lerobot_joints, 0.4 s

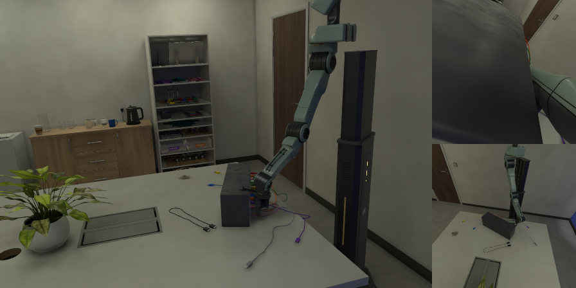R joints -85 30 36 -22 -96 155, 217 437 780, 9 5 -99, 42 -91 -1, 0, tips 20 49 126, 25 65 129, 8 54 76, -14 52 68. Torso joints 797. Base. Camera -637 1734 1574, 63 -73 -26, -77 -64 -5
{"j1.pos": -84.8, "j2.pos": 30.0, "j3.pos": 35.9, "j4.pos": -21.9, "j5.pos": -96.2, "j6.pos": 155.3, "grip.pos": 0, "thumb_x.pos": 19.6, "thumb_y.pos": 49.2, "thumb_z.pos": 125.9, "index_x.pos": 24.9, "index_y.pos": 65.4, "index_z.pos": 129.5, "middle_x.pos": 8.3, "middle_y.pos": 54.0, "middle_z.pos": 75.9, "ring_x.pos": -13.6, "ring_y.pos": 52.0, "ring_z.pos": 67.6, "t1.pos": 797.3, "forward.pos": 0.0, "left.pos": 0.0, "turn_left.pos": 0.0}

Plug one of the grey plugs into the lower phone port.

{"j1.pos": -83.6, "j2.pos": 33.2, "j3.pos": 30.9, "j4.pos": -21.1, "j5.pos": -94.4, "j6.pos": 156.4, "grip.pos": 0, "thumb_x.pos": 26.6, "thumb_y.pos": 73.0, "thumb_z.pos": 109.9, "index_x.pos": 30.9, "index_y.pos": 40.6, "index_z.pos": 111.6, "middle_x.pos": 8.3, "middle_y.pos": 54.5, "middle_z.pos": 76.1, "ring_x.pos": -13.6, "ring_y.pos": 52.1, "ring_z.pos": 67.6, "t1.pos": 797.4, "forward.pos": 0.0, "left.pos": 0.0, "turn_left.pos": 0.0}
